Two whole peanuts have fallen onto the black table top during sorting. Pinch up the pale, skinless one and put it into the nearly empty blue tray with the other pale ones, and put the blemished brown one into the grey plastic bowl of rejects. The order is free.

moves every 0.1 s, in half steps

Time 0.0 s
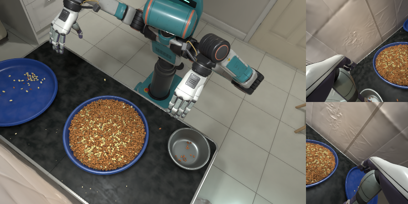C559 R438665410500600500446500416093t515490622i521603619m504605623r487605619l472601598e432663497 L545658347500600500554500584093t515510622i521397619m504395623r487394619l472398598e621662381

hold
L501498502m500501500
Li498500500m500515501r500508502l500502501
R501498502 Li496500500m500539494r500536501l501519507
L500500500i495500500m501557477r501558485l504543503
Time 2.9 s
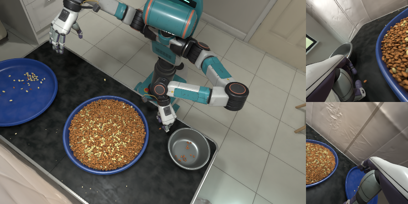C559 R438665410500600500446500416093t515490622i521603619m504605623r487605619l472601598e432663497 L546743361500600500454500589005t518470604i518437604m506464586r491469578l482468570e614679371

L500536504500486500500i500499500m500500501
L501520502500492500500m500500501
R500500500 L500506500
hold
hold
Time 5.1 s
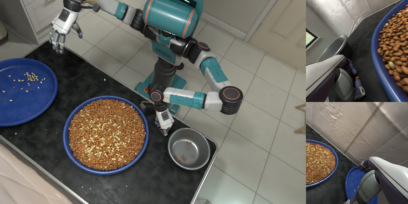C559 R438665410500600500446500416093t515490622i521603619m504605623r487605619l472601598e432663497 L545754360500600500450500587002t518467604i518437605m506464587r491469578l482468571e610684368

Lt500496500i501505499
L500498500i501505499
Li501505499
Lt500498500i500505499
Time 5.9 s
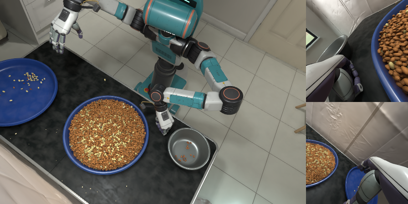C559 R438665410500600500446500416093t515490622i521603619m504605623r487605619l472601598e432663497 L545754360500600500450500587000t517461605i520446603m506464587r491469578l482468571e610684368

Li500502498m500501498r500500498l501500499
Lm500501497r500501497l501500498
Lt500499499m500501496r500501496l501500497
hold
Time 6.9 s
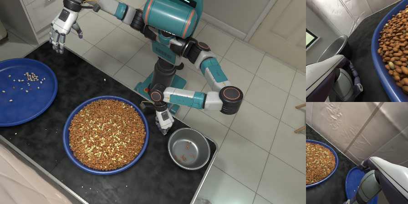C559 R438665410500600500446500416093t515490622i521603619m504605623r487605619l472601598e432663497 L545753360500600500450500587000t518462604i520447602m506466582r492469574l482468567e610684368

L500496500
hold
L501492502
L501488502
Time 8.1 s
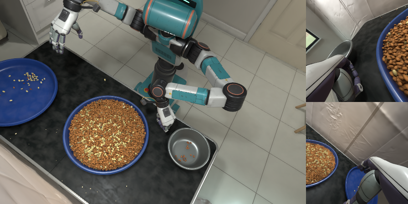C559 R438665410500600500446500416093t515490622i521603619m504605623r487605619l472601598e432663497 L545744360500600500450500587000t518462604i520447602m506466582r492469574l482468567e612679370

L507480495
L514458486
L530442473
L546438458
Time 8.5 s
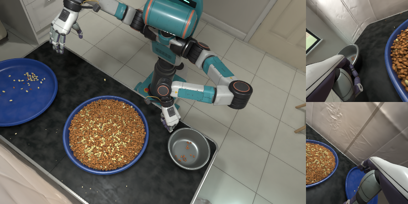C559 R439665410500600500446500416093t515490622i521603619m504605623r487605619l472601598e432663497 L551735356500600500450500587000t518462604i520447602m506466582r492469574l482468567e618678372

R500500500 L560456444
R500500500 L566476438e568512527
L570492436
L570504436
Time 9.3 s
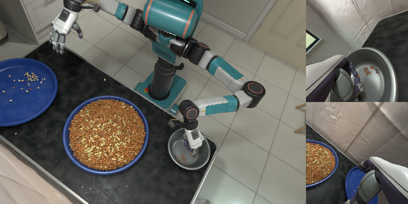C559 R439665410500600500446500416093t515490622i521603619m504605623r487605619l472601598e432663497 L576741332500600500450500586000t518462604i520447602m506466582r492469574l482468567e641689382

L512556491e503510501
L505546496
R501498502 L504534499500500500500
L502522499
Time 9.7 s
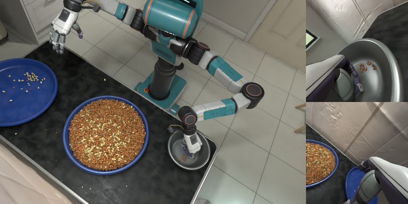C559 R439665410500600500446500416093t515490622i521603619m504605623r487605619l472601598e432663497 L577750331500600500450500586000t518462604i520447602m506466582r492469574l482468567e641691382

hold
L500500500
hold
hold
Li500501500l501500500
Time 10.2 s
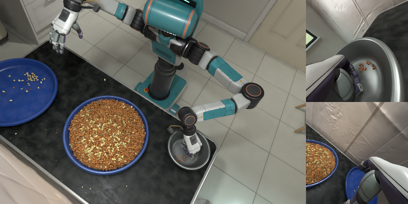C559 R439665410500600500446500416093t515490622i521603619m504605623r487605619l472601598e432663497 L577752331500600500449500586000t518462604i520447602m506466582r492469574l482468567e641691382

Lr500500499l501500500
L500496500t500501500i500499500r500500501l500500501
Lr500500501l500500501
L501494502t500502500i500499500r500500499l500499500
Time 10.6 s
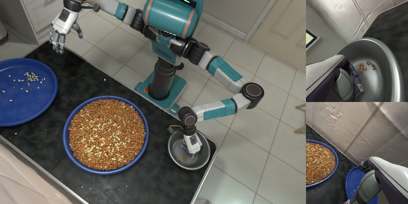C559 R439665410500600500446500416093t515490622i521603619m504605623r487605619l472601598e432663497 L577751331500600500449500586000t518463604i520446602m506466582r492469575l482468567e641691382

L501490502t500503500i499496501m500500501r500500501l500500501
L500476500t500506501i499492502m500499503r500500502l500500502
L500460500t500508500i498490502l500500502
L500438500t500508500i499490502m500499503r499499502l501499502
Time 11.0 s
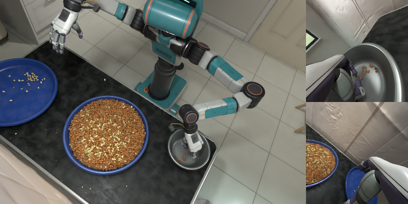C559 R439665410500600500446500416093t515490622i521603619m504605623r487605619l472601598e432663497 L577745331500600500450500586004t517470604i518437605m507465585r492469577l482468569e642690382

L503420501t500504500i499494501m500499502
L501412504t500501500
L499414509l500500501e498470505
L498420522
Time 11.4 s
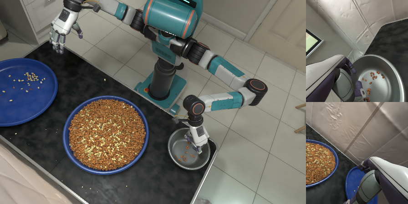C559 R438665410500600500446500416093t515490622i521603619m504605623r487605619l472601598e432663497 L577726332500600500449500586009t517472604i518433605m507464586r491468578l482468570e642686383

L497426537m500500501
L497446537
L499468530
L499486515
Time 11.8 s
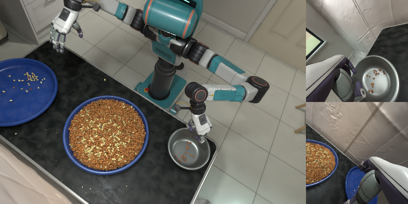C559 R439665411500600500446500416093t515490622i521603619m504605623r487605619l472601598e432663497 L576716340500600500450500586009t517472604i518433605m507464587r491468578l481468570e642682384

R499500498 L500496504
R500500500
R500498500
L502500499
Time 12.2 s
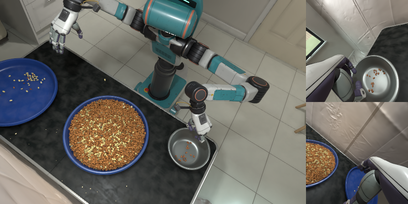C559 R438665410500600500446500416093t515490622i521603619m504605623r487605619l472601598e432663497 L576715340500600500449500586009t517472604i518433605m507464587r491468578l481468570e642682384

Ri499500500m500494501r500499500
R500500504i497500500m500474499r500482503l500494503
Ri495500500m501447484r501452496l501474507
R501498502m502443468r502438475l507445495
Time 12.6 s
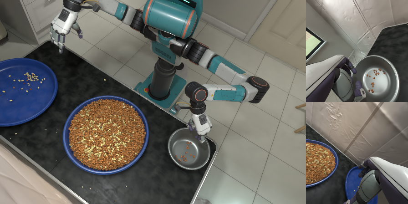C559 R438665410500600500446500416078t515490622i517603619m505563616r488570620l472584605e432663497 L577715340500600500449500586009t517472604i518433605m507464587r491468578l481468570e642682384

Rm502461467r503450462l509442475
Ri499500500r503474464l507463469
Rm501495491r501492484l503486478
Rr501498496l503496489
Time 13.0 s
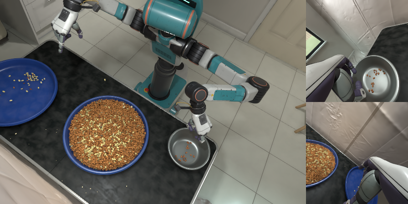C559 R438665410500600500446500416065t515490622i516603619m506536588r491532582l480534575e432663497 L577716340500600500449500586009t517472604i518433605m507464587r491468578l481468570e642682384

R503502501t500502500i500499500r500499496l502498494
R506512504500504500500t500505500i499496501
R510526509500510500500t500508500i499493502
R516542513500514500500t500510500i500491503
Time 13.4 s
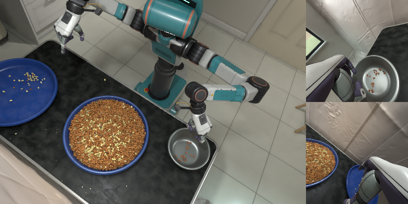C559 R440670412500600500442500419055t515497622i515598620m506536587r491532579l482533570e431664498 L577716340500600500449500586009t517472604i518433605m507464587r491468578l481468570e642682384

R522556519500518500500t500510499i500490501
R527572524500524500500t500511493i500492498e492516523
R532584526500528500500t500511487i500492492
R534588527500528500500t500509487i500492487
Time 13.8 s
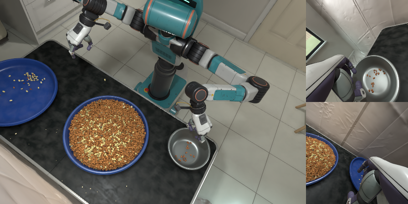C559 R447687417500600500427499431034t515512613i515586616m506536587r491532579l482533570e429668502 L577715340500600500449500586009t517472604i518433605m507464587r491468578l481468570e642682384

R534590527500530500500t501509491i501491487
R535590529502530499500t501509494i501490491
R535588529501530497500t502510496i502490496e495512493
R534588527499530498500t501510498i501490499e497510486
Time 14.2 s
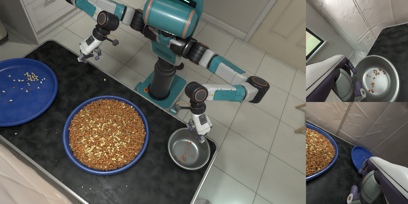C559 R454707423500600500413500450017t517523605i517573605m507536587r491532579l482533570e427673502 L577715340500600500449500586009t517472604i518433605m507464587r491468578l481468570e642682384

R534588527500530500500t501504499i501495500e498508477
R534592526502530499500t500502500i501495500e503498469
R534590526500528500500i501496500e508488465 L501498502
R528590523500528500500t500501500e511484457
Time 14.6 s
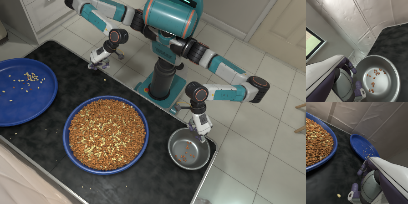C559 R461725428500600500405500467010t517526605i518567605m507536587r491532579l482533570e428673496 L577715340500600500449500586009t517472604i518433605m507464587r491468578l481468570e643682384

R524590523500530500500t500503500e513484450
R520578518500526500500t500502499i500497499m500500499r500500499e508498450
R515564511499520498500t500507497i501491496m500499497r500499496l501499498e504514455 L500498500
R510546509499514498500t500501500i499500500m499500500r500500499l500500501
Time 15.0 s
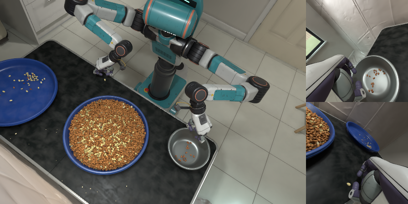C559 R465744432500600500401500488002t517531603i519561603m507536585r491531577l482532569e430672485 L576715340500600500450500586009t517472604i518433605m507464587r491468578l481468570e642682384

R507530506500510500500i499503501m500501501l500500501
R504514500t500498501 L503500501
hold
Ri500501500
hold
R500500500
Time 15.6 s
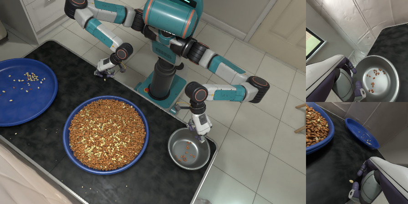C559 R466747432500600500400500491006t517530604i518565605m507537587r491532578l482532570e430674481 L577715340500600500450500586009t517472604i518433605m507464587r491468578l481468570e642682384

R497512499501500497500
R497524497502500493500
R499526496
R501520497
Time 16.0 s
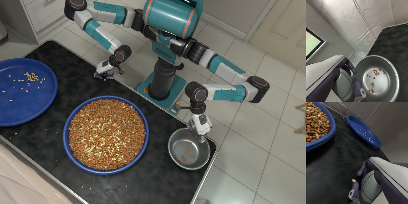C559 R466751432503600500400503491006t517530604i518565605m507537587r491532578l482532570e429677481 L577715340500600500449500586009t517472604i518433605m507464587r491468578l481468570e642682384

R502514499
R501508502
R499504503 L501498502
hold
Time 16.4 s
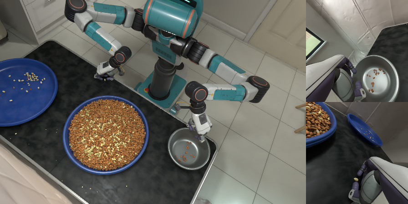C559 R466754432503600500400503491006t517530604i518565605m507537587r491532578l482532570e429679481 L577715340500600500450500586009t517472604i518433605m507464587r491468578l481468570e642682384

R500500500 L500500500
R502498499 L500498500
Rt500502500i500499500
R499500498t500505500i500496500
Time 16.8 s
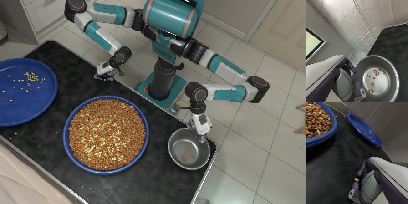C559 R466754432503600500400503490006t517530604i518565605m507537587r491532578l482532570e429679481 L577715339500600500449500586009t517472604i518433605m507464587r491468578l481468570e642682384

R500500500
Ri501496500
Rt500502500i501495499
R500498500i501495499
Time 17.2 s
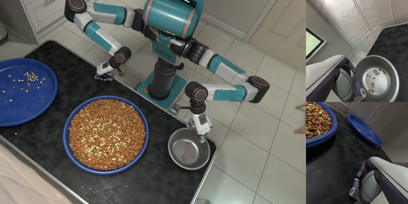C559 R466754431503600500400503491000t517535604i519560604m507537587r491532578l482532570e429679480 L576715340500600500449500586009t517472604i518433605m507464587r491468578l481468570e642682384

Rt500502500i500495499
Rt500503500i500495499
Rt500503500
Rt500504500
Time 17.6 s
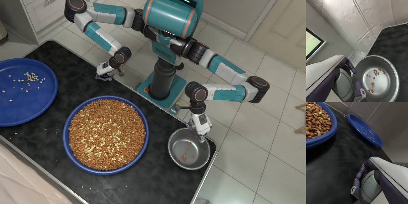C559 R466754431503600500400503491000t517538604i519554603m507537587r491532578l482532570e429679480 L576715340500600500450500586009t517472604i518433605m507464587r491468578l481468570e642682384

Rt500500499i500499499m500499499
Rm500499498r500499498l501500499
Rm500499498r500499497
Ri500498499m500499498l501500499
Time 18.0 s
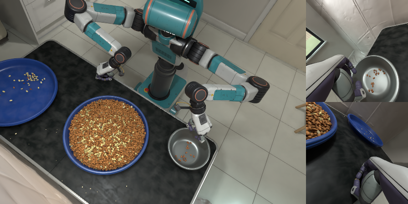C559 R466754431503600500400503491000t517537604i520554603m507536585r491531577l482532569e429679480 L576715340500600500449500586009t517472604i518433605m507464587r491468578l481468570e642682384

Rm500499498l501500499
Rr500500498
hold
Ri500499500
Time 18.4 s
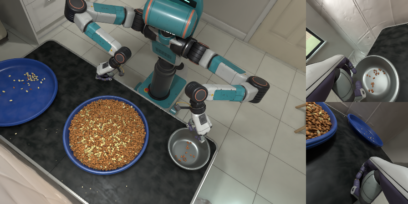C559 R466754431503600500400503491000t517537604i520553603m507535584r491531576l482532568e429679480 L576715340500600500449500586009t517472604i518433605m507464587r491468578l481468570e642682384

hold
R501498502
hold
R500496500
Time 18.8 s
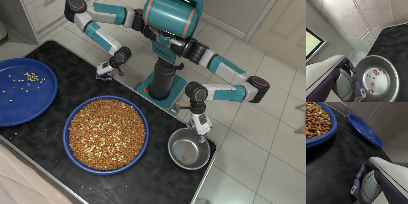C559 R466754432503600500400503491000t517537604i520553603m507535584r491531576l482532568e429679481 L576715340500600500449500586009t517472604i518433605m507464587r491468578l481468570e642682384

R500496500
R500496500
R500492500
R500488500
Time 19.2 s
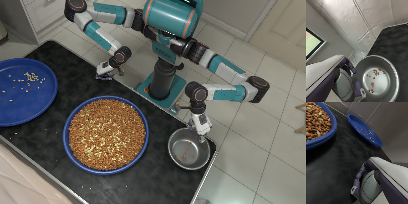C559 R466753431503600500400503491000t517537604i520553603m507535584r491531576l482532568e429678481 L576715340500600500449500586009t517472604i518433605m507464587r491468578l481468570e642682384

R501480502
R501474502e504480509
R501466502
R500464500 L500500500
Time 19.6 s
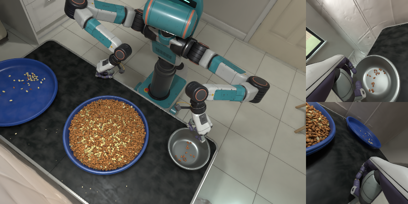C559 R466747431503600500401503490000t517537604i520553603m507535584r491531576l482532568e429675483 L577715340500600500449500586009t517472604i518433605m507464587r491468578l481468570e642682384

R500476500 L497498499
R501492502
hold
L501500502
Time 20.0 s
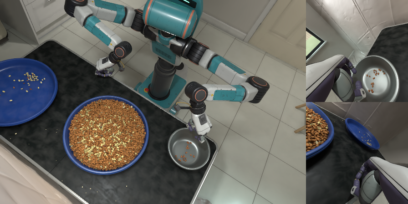C559 R466744431503600500400503491000t517537604i520553603m507535584r491531576l482532568e429673484 L576715339500600500450500586009t517472604i518433605m507464587r491468578l481468570e642682384

R497498499
R480496493
R457490484
R432484475
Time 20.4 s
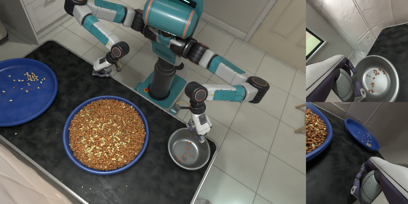C559 R461743430503600501400503491000t517537604i520553603m507535584r491531576l482532568e428674487 L576716340500600500450500586009t517472604i518433605m507464587r491468578l481468570e642682384

R415480469e492502546
R406480468499500503500
R405480466
R405486464
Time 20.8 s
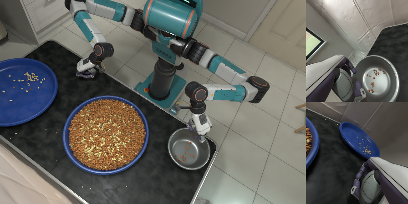C559 R441739422503600501400503491000t517537604i520553603m507535584r491531576l482532568e426676496 L577715340500600500449500586009t517472604i518433605m507464587r491468578l481468570e642682384

R405488466
R403492467499500503500e499504503
R403496465
R405498464499500503500
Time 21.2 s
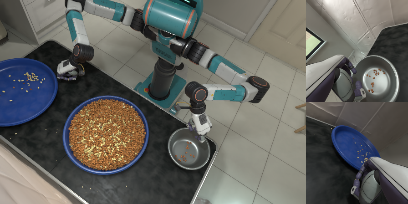C559 R419737415502600501400502491000t517537604i520553603m507535584r491531576l482532568e426677497 L577715340500600500450500586009t517472604i518433605m507464587r491468578l481468570e642682384

R405504466
R407514465499500503500
R412526468e500514468 L503498501
R425538471499500503500e502514467
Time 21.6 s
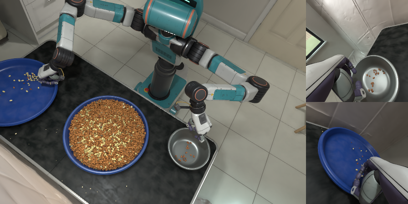C559 R398741408501600501400501491000t517537604i520553603m507535584r491531576l482532568e426681492 L576716340500600500450500586009t517472604i518433605m507464587r491468578l481468570e642682384

R440540474
R457540478
R470536484
R479526491
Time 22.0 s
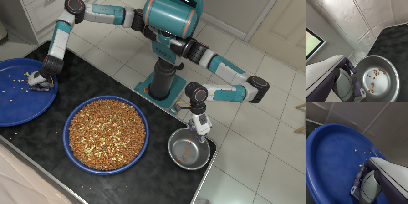C559 R387749403501600501400501491000t517537604i520553603m507535584r491531576l482532568e426685486 L577716339500600500449500586009t517472604i518433605m507464587r491468578l481468570e642682384

R488516496
R494508500
hold
hold
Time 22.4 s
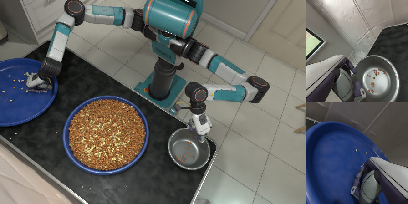C559 R385752402500600500400500491000t517537604i520553603m507535584r491531576l482532568e426687485 L577716340500600500449500586009t517472604i518433605m507464587r491468578l481468570e642682384

hold
R500500500
Ri500499499
R500498500
R500496500t500499500i500501500r500500499
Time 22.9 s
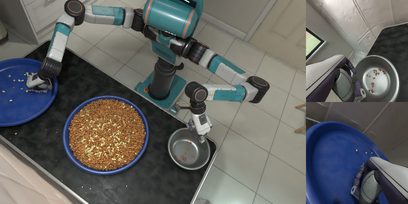C559 R385752402500600500400500491000t517537604i520553603m507535584r491531576l482532568e426687485 L577716340500600500449500586009t517472604i518433605m507464587r491468578l481468570e642682384

R502494499r500500499
Rt500498500r499500500
R501496502t500496500i499506501m500501501r500500501l500500501
R501492502t500493501i498509502m500501502l500500502
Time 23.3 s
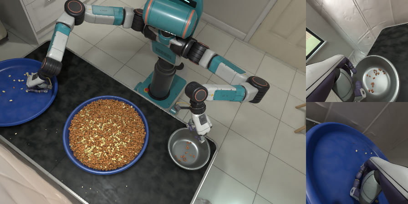C559 R385751402500600500400500491000t517534604i519557604m507536584r491531577l482532568e426686485 L577716340500600500450500586009t517472604i518433605m507464587r491468578l481468570e642682384

R501476502t500491500i498511502m500501503r500500501
R500458500t500493500i499508501l500501502
R500436500t500497500e505470502
R500420500t500501500
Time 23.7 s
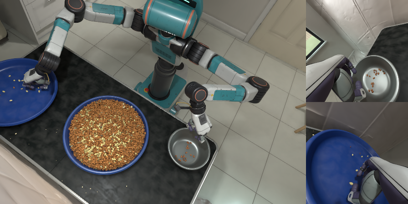C559 R385740402500600500400500491010t517526604i518567605m507536587r491531578l482532570e426683486 L577716340500600500449500586009t517472604i518433605m507464587r491468578l481468570e642682384

R503412503
R507414506
R520418512e508464516
R533426517
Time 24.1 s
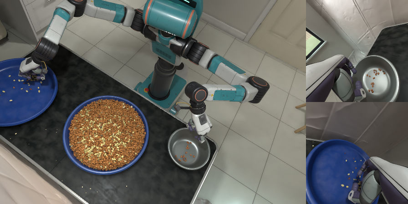C559 R388722404500600500400500491009t517528604i518567605m507536587r491531578l482532570e428675488 L577716340500600500449500586009t517472604i518433605m507464587r491468578l481468570e642682384

R533446519
R525470514
R514486508
hold
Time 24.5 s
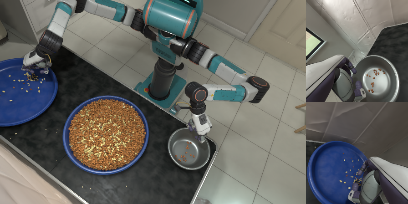C559 R393716407500600500400500491009t517528604i518567605m507536587r491531578l482532570e428672491 L577716340500600500449500586009t517472604i518433605m507464587r491468578l481468570e642682384

R500500500500500500500
R500500500
L501498502
R501498502
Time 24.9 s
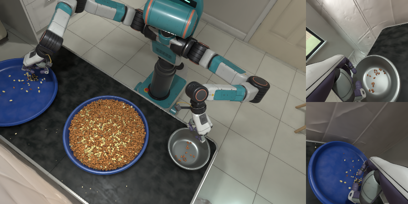C559 R393716406500600500400500491009t517528604i518567605m507536587r491531578l482532570e428672491 L577716340500600500449500586009t517472604i518433605m507464587r491468578l481468570e643682385

R499500503
hold
hold
hold
hold
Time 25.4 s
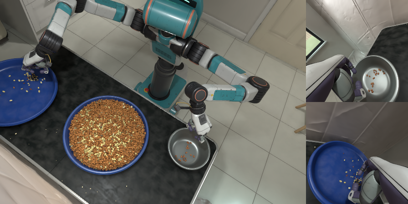C559 R393716407500600500400500491009t517528604i518567605m507536587r491531578l482532570e428672492 L576716339500600500450500586009t517472604i518433605m507464587r491468578l481468570e642682384

hold
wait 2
L503498501
hold
hold
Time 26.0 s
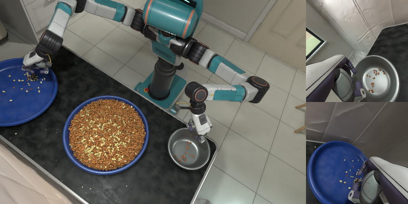C559 R393716407500600500400500491009t517528604i518567605m507536587r491531578l482532570e428672491 L577715339500600500449500586009t517472604i518433605m507464587r491468578l481468570e642682384

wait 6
R501498502
hold
hold
R501498497
hold
hold
hold
R500498504
done
